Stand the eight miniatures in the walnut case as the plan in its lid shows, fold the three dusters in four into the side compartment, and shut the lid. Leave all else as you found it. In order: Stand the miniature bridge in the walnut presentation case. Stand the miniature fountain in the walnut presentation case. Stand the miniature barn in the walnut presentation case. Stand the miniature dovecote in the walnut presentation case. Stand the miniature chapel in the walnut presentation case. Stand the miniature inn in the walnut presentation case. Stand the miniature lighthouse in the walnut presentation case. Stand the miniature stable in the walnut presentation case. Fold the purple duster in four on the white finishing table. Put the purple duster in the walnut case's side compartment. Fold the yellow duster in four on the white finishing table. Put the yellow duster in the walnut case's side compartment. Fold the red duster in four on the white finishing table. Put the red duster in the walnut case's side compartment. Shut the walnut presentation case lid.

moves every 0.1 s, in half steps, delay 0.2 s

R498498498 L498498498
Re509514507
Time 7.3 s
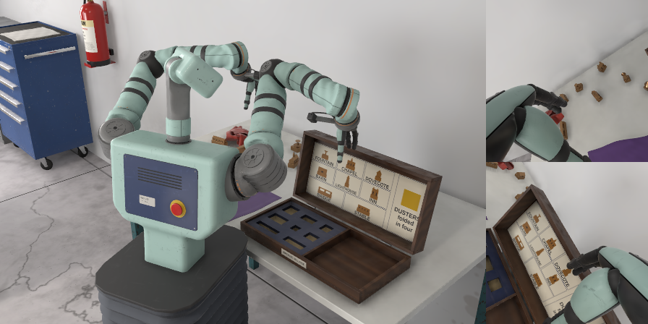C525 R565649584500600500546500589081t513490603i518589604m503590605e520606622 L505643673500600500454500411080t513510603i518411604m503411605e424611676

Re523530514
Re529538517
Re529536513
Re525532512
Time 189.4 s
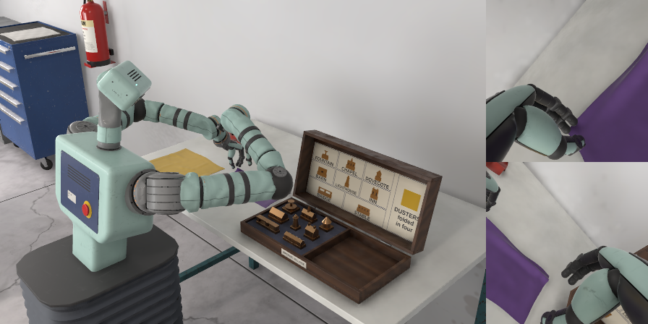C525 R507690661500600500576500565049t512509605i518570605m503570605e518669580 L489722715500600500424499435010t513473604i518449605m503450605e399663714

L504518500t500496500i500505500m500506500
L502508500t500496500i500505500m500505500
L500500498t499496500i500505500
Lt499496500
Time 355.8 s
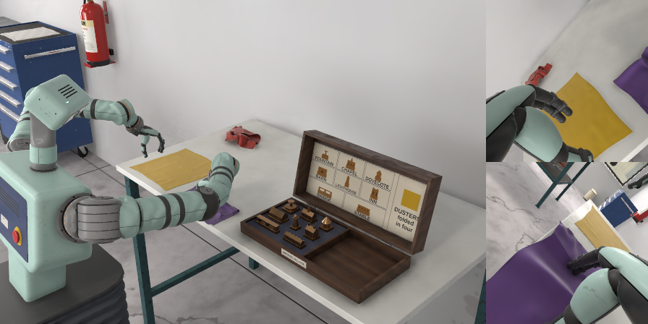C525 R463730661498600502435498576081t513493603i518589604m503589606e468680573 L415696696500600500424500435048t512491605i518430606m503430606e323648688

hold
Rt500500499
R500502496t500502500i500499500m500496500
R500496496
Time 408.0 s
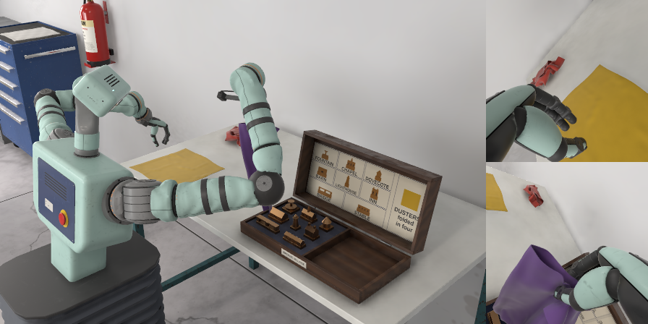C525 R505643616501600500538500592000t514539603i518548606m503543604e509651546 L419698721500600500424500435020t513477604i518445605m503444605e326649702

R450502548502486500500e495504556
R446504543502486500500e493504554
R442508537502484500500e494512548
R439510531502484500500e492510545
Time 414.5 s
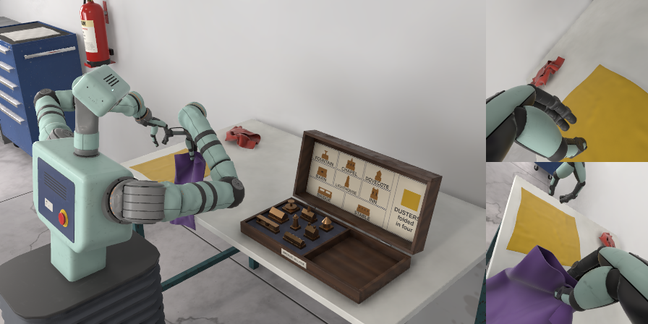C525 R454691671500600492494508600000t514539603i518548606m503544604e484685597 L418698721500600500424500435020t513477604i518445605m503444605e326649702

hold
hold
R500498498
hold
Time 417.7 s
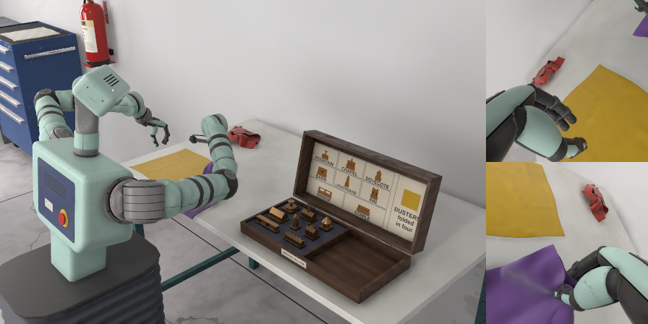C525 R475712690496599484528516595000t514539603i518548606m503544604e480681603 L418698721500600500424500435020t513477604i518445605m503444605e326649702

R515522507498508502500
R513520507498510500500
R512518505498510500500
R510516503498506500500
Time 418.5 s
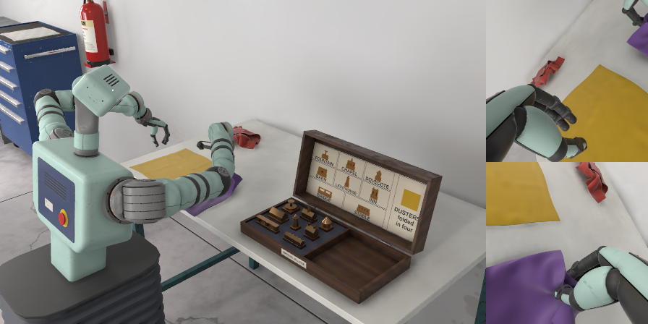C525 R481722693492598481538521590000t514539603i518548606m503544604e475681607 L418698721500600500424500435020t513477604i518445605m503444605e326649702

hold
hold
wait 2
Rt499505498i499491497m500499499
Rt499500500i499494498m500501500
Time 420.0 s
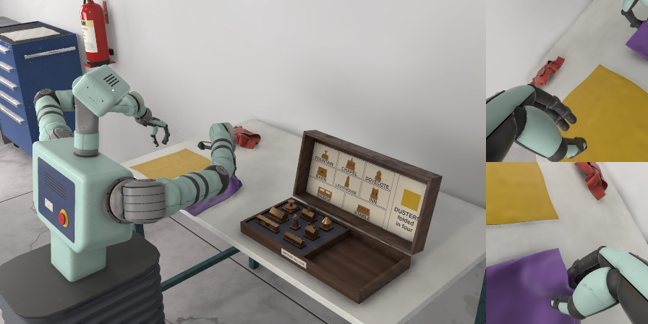C525 R481722694492598480539521590012t513527604i518551605m503552605e474680607 L418698721500600500424500435020t513477604i518445605m503444605e326649702

R506498501t500494500i500506500m500506500
R506494501m500504500
R506488503t500495500i500505500m500504500
R506484503
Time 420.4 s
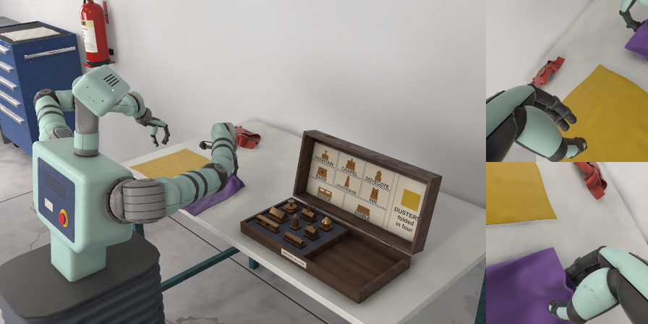C525 R483722695492598480539521590024t512521604i518558605m503558605e472678609 L418698721500600500424500435020t513477604i518445605m503444605e326649702

R506480503
R504472500
R501464494
R495460490
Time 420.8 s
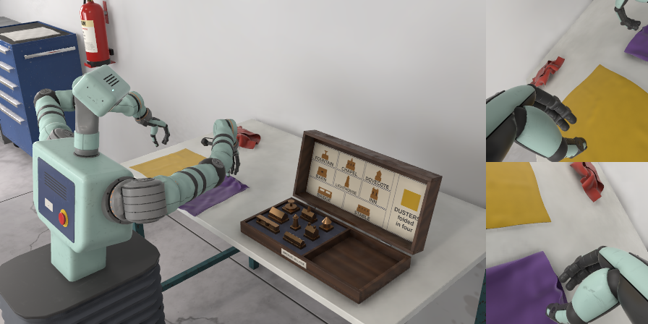C525 R484718697492598480539521590030t512518604i518561605m503560605e471675610 L418698721500600500424500435020t513477604i518445605m503444605e326649702

R489462487
R489470487
R495484490
hold
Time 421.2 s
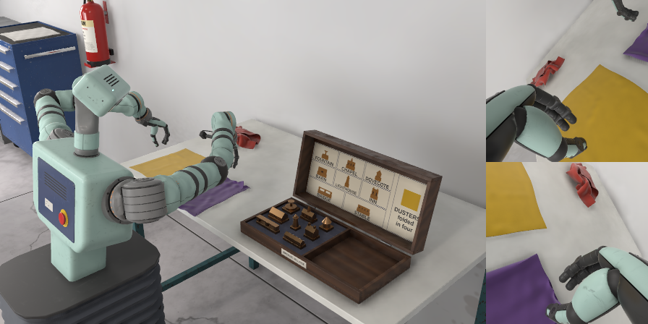C525 R483711695492598481539521590030t512518604i518561605m503560605e474674609 L418698721500600500424500435020t513477604i518445605m503444605e326649702

hold
hold
hold
R496496496
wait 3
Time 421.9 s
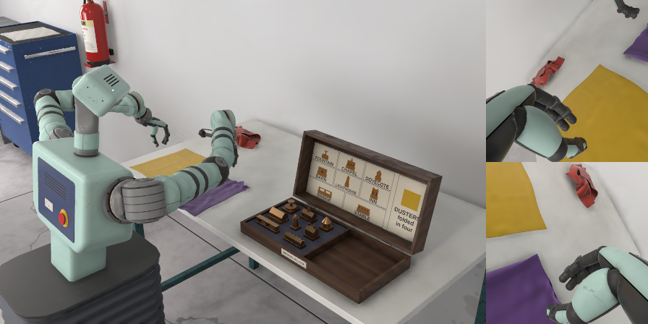C525 R482711695492598480539521590030t512518604i518561605m503560605e474674609 L418698721500600500424500435020t513477604i518445605m503444605e326649702

B496500500
B483500500
B468500499
B458500499
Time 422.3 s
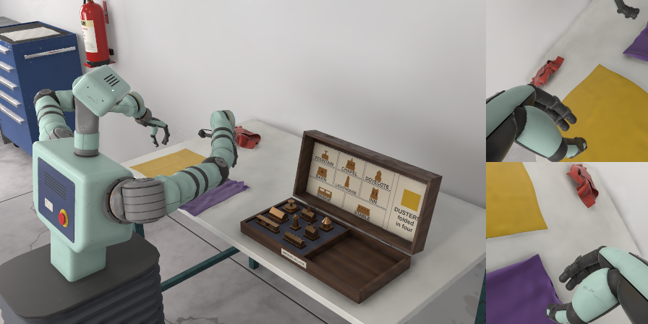C525 R481712694492598480539522590030t512518604i518561605m503560605e472674607 L417699720500600499424499435020t513477604i518445605m503444605e323649699

B456501500
B462501500
B476500500
hold
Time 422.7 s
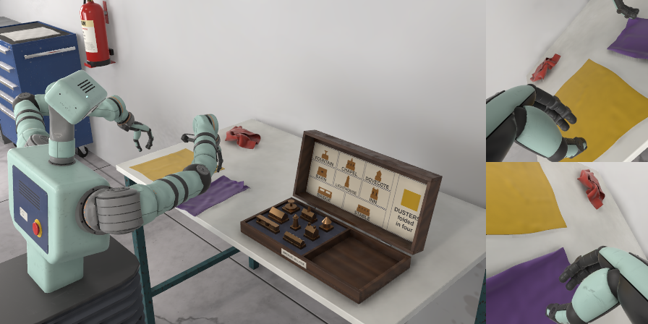C525 R465709680493598481539520590030t512518604i518561605m503560605e458674595 L401697706501600501424501435020t513477604i518445605m503444605e310648688

hold
hold
hold
hold
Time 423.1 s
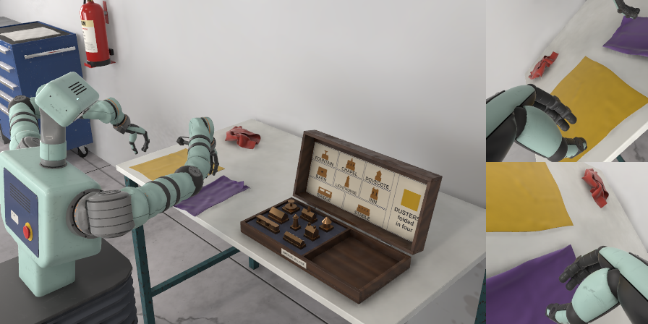C525 R466712681491598480539522590030t512518604i518561605m503560605e456674594 L403699707500600499424499435020t513477604i518445605m503444605e309649687

hold
hold
hold
hold
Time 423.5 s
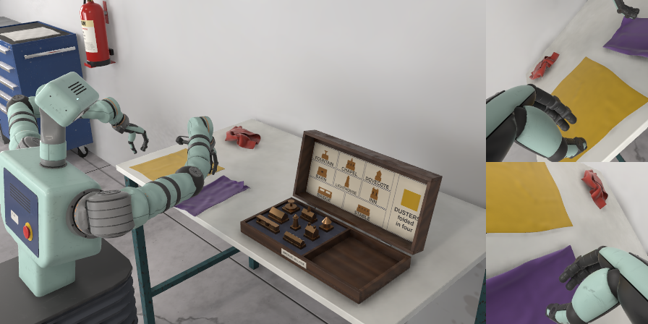C525 R465711679492598481539521590030t512518604i518561605m503560605e456674594 L401698706500600500424500435020t513477604i518445605m503444605e309649687

hold
R495496488502502498500i500499500
R492498481506504497500t500501500m500499500
R490502475508504497500
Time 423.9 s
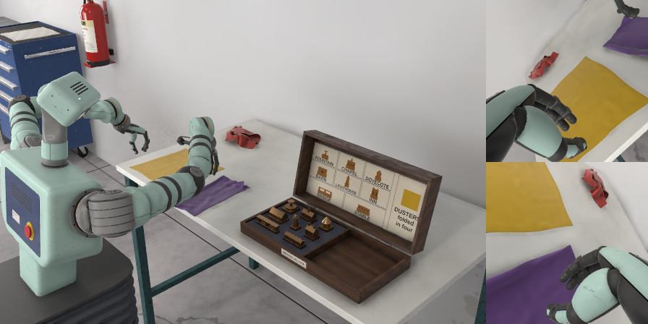C525 R465711680492598481540520590030t512518604i518561605m503560605e457675593 L401698706500600500424500435020t513477604i518445605m503444605e309649687

R489504469510506495500t500502500i500498500m500498500
R483506460515508493500t501506499i500497499m500498499
R478508454517510491500t500502500i500499500m500498500
R476508450517512491500t500505500i500497500m500498500
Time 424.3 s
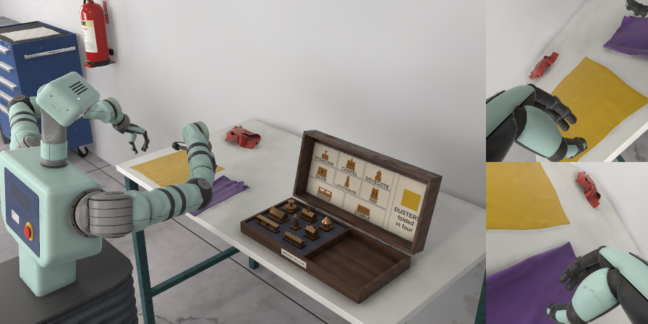C525 R462712674496599490544510589026t513520604i518559605m503559605e464684585 L401698706500600500424500435020t513477604i518445605m503444605e309649687

R478508452517512491500t501512497i499492499m500496499
R480506456515510491500t500499500i500500501m501500500
R481506462513508493500t500505498i500497499m500497499
R485506469510506495500t499494502i500502501m500500501
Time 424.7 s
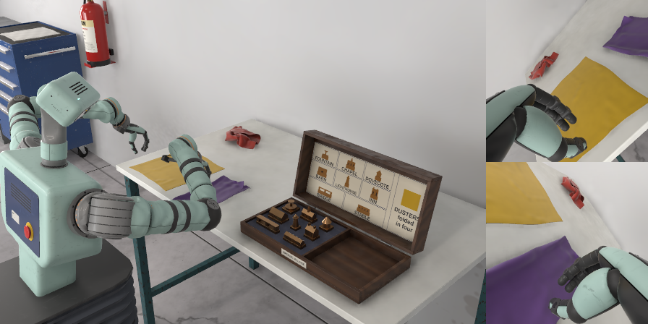C525 R458714664503600504552495585014t513528603i517554605m503556604e469693575 L401698706500600500424500435020t513477604i518445605m503444605e309649687

R488504475509506495500t500496501m500501500
R492502479506504497500t500500501i500498500m500501500
R493500483504502498500t500499500i500501500
R497500490502502498500i500501500m500499500
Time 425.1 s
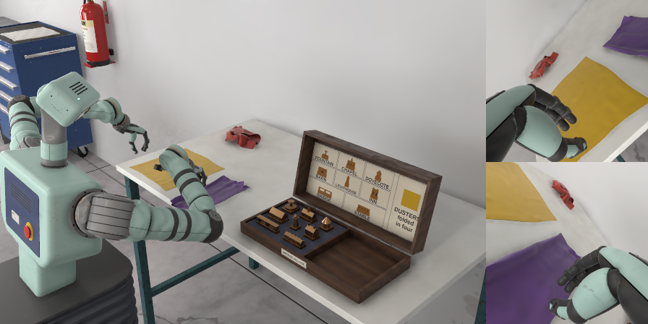C525 R455716659507599511555487582019t513524604i517555605m504556605e470698571 L401698706500600500424500435020t513477604i518445605m503444605e309649687

hold
hold
hold
R498500500502502500500
R498506504504502498500
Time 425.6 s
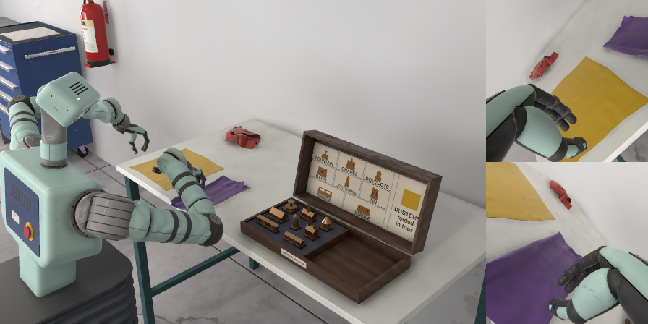C525 R455716658508599511556486582020t513523604i518556605m504555605e470699570 L401698706500600500424500435020t513477604i518445605m503444605e309649687

R497512506504504496500
R497518508506506497500
R497524512509506495500
R497526514509506493500
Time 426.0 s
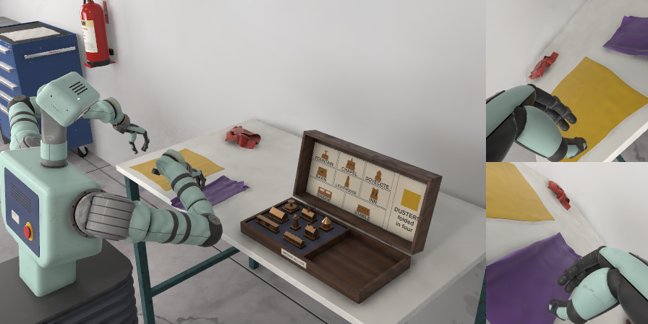C525 R455719660510599514558483580020t513523604i518556605m504555605e468701570 L401698706500600500424500435020t513477604i518445605m503444605e309649687

R497526512509508495500
R497524508506506497500
R498520504504502496500e498502502
R500516500
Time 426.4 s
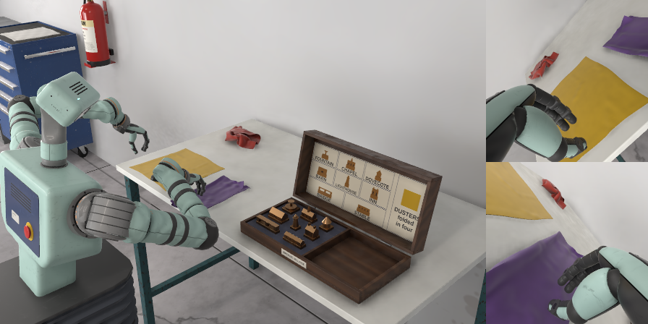C525 R454725663515597519561476576020t513523604i518556605m504555605e465704571 L401698706500600500424500435020t513477604i518445605m503444605e309649687

R500512496
R500508496
hold
R498500498t500499501
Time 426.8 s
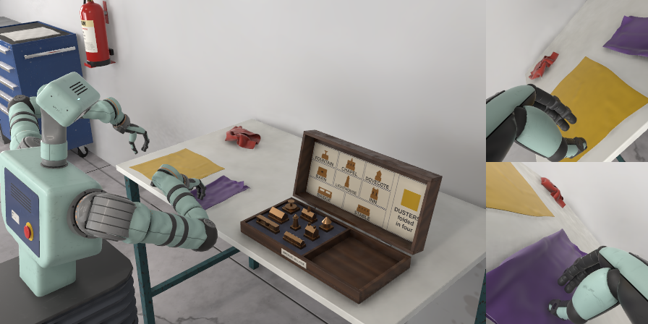C525 R454729664516597520561474575020t513523604i518556605m504555605e465704570 L401698706500600500424500435020t513477604i518445605m503444605e309649687

hold
hold
R498500498
R494500495
R490500495t501497500
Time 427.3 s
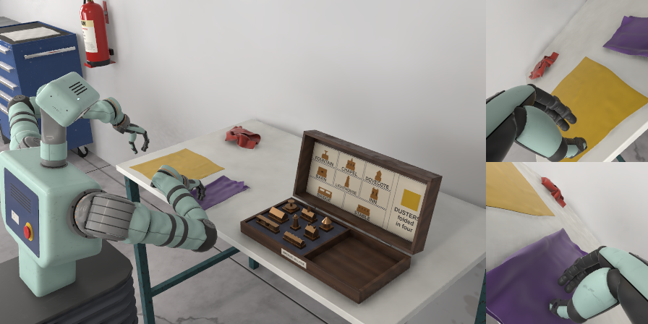C525 R454729664516597520561474575019t512524604i518556605m504555605e465704571 L401698706500600500424500435020t513477604i518445605m503444605e309649687

R486500495t501496501
R484500495
R484500495t501495501
R484500495
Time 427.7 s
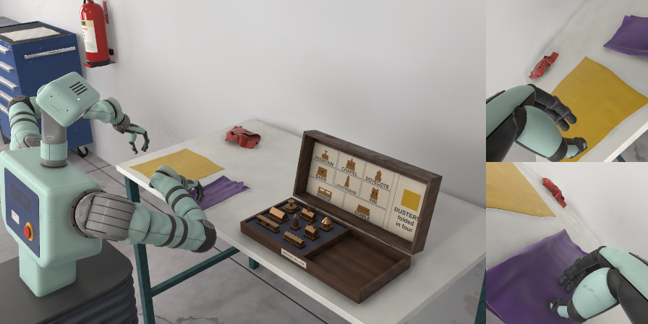C525 R452729663516597520561474575018t512525604i518556605m504555605e464705571 L401698706500600500424500435020t513477604i518445605m503444605e309649687

R486500495t501494501
R488500495t501494501
R490500495t501494501
Rt501493501
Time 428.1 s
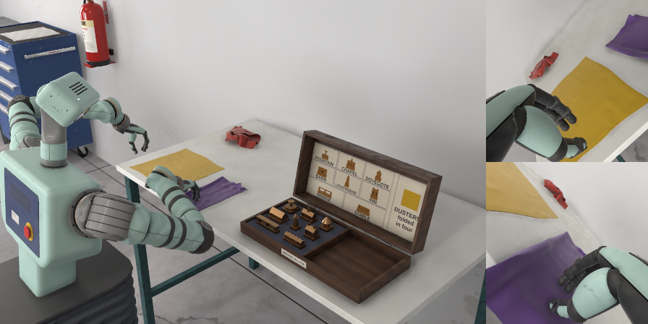C525 R449729663516597520561474575018t512525604i518556605m504555605e463707571 L401698706500600500424500435020t513477604i518445605m503444605e309649687

R498500498
hold
hold
R500500496500502500500 L505498492502500498500
R500498496t501494501m500501500 L509500487i500499500
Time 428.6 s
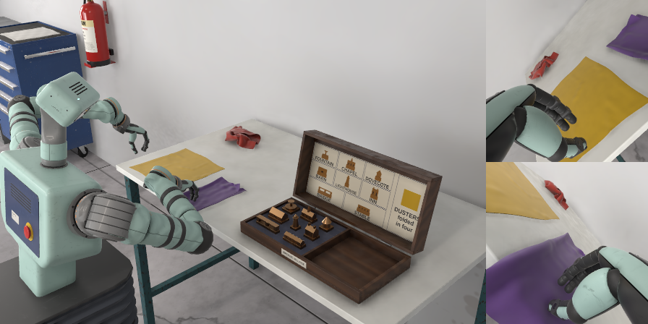C525 R448729663516597520561474575020t513523604i518556605m504555605e462707572 L401698706500600500424500435020t513477604i518445605m503444605e309649687

R501494494502502500500t501494501 L514504481504500496500
R501490494502502498500t501494501 L518506478507500493500t499501500m500499500
R503486492502502498500 L523508468507500491500
R503484492502504498500t500499500i500501500 L527512462507500491500t500502500i500499500m500498500
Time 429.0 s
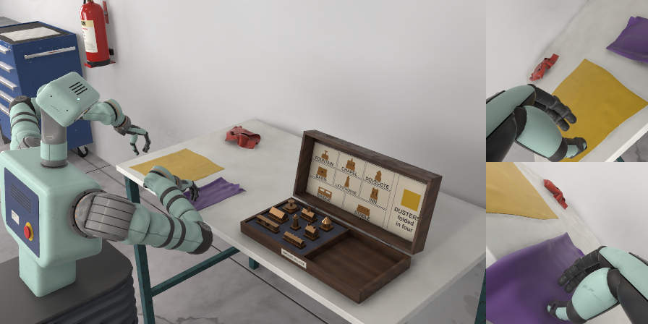C525 R448728662516597520562474574024t514520605i518556605m504556605e462707571 L404699703503600503424504435020t513477604i518444605m503444605e310651688

R503484492504504498500t499504499 L532514461509500489500
R501482490504504496500t499503499i500502500m500502500e504496498 L534516459511500487500t500502500i500498500m500498500
R501482484508504497500t499503499 L532518455510502483500
R500486478514504497500t499500500i500503500m500503501 L530520455508504479500t500502500i500497500m500498500
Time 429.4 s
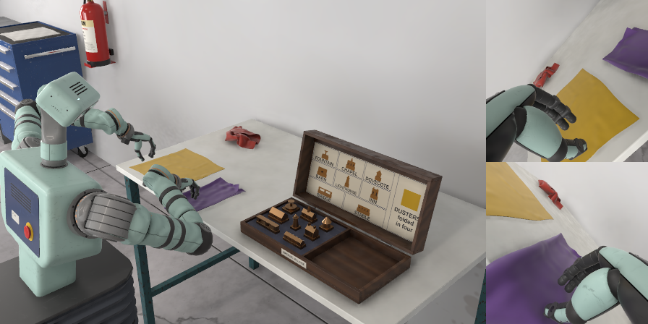C525 R449726661518596522563471572025t513519605i518557605m504556605e462707571 L410703696510599509425514435023t513479604i518443605m503442605e315656690

R498488474518504498500i500502500 L526522454506504476500i500498500
R501488472518502498500t500497500i500503500m500503500 L526524454506504474500t500502500i500498500m500498500
R501488470518502496500 L526526456506504474500t500502500i500498500m500498500
R501490470518504496500 L526526456506504474500t500503500i500498500m500498500
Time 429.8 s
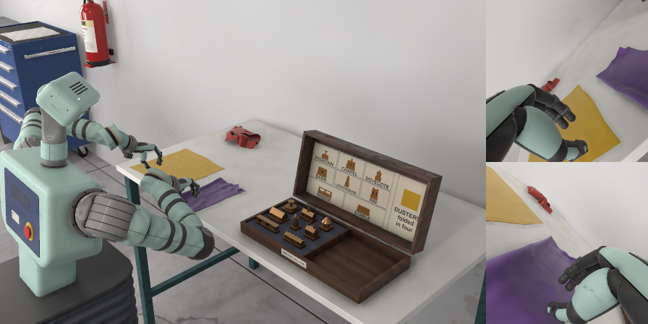C525 R449723657521592532564462567027t513520605i518559605m504559606e464710565 L417708687526595514427529438027t513481604i518440605m503440605e319666692

R499490472520504498500t500498500i500502500m500502500 L526526456506506472500i500498500m500498500
R499490472520502496500t500497500i500502500m500503500 L524526456506506472500t500503500i500498500m500498500
R493496471523500492500t500496500i500504500m500504500e511506469 L518526455510506473500t500503500i500497500m500497500e509570485
R488500473525498488500t500498500i500502500m500502500e511504469 L510524457513506471500
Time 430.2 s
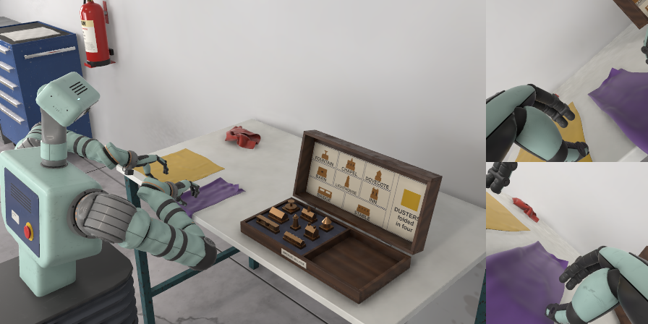C525 R449721652524586545565451559032t513517604i518562605m503562605e465714558 L424714678545588517432546443032t512483604i518438605m503438605e322681690

R482506472526496484500t500496500i500504500m500504500e509506471 L500522458515506469500t500504500i500496500m500496500
R476510474526494482500i500502500m500502500e506506472 L494522459515508469500t500502500i500498500m500498500
R474512476526494480500t500494500i500505500m500505500e504506476 L491520461517508469500t500506500i500495500m500495500
R476512476528492480500t500498500i500502500m500502500 L491520461517506469500t500502500i500498500m500498500
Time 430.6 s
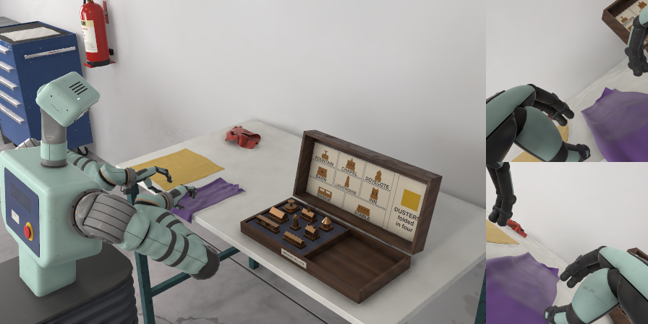C525 R446721647531574560558435549039t512514604i518565605m503566605e467715551 L426719669564574522442565451039t512487604i518434605m503434605e320695685

R478512478528492478500t500494500i500506500m500506500 L493522463517506471500t500506500i500494500m500494500
R480516480526494478500t500498500i500502500m500502500 L495524467519508472500t500502500i500498500m500498500
R487522487524496478500t500495500i500505500m500505500 L496528478521506472500t500505500i500495500m500495500
R495528493522498476500t500498500i500502500m500502500e492508501 L499530490521502472500t501502500i500498500m500498500e506536476
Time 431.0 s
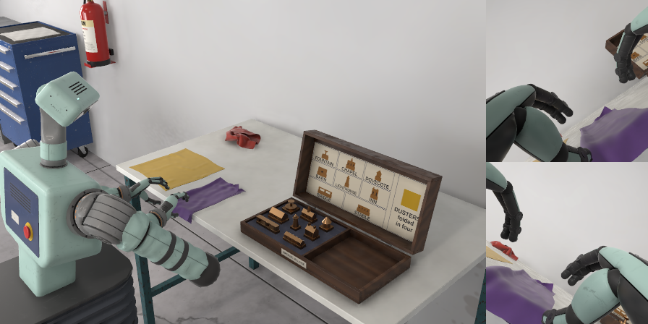C525 R441724642538554575544418537049t512509604i518570605m503570605e467717547 L425723661579555526456582462048t512491604i518430606m503430605e317706678

R502530500520500476500t500496500i500504500m500503500e491506509 L502530498520500476500t501504500i500497500m500497500e516530481
R507526507518500480500i500502500m500502500 L508526505518500480500
R517516514513500487500 L517516512511502487500t500502500
R523506516 L522506518507502493500
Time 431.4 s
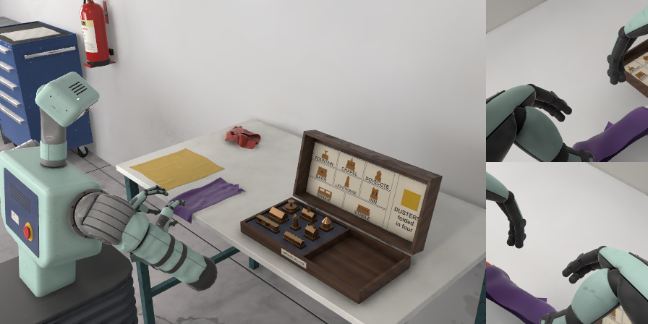C525 R441730642545534583528407523056t512505604i518574605m503573605e465719548 L425730660589534532473593476055t513494604i518427606m503427605e319713673

R523500516502500498500 L522500518
R519500514 L519498516
R513498509 L513498511
R509496507 L507498507
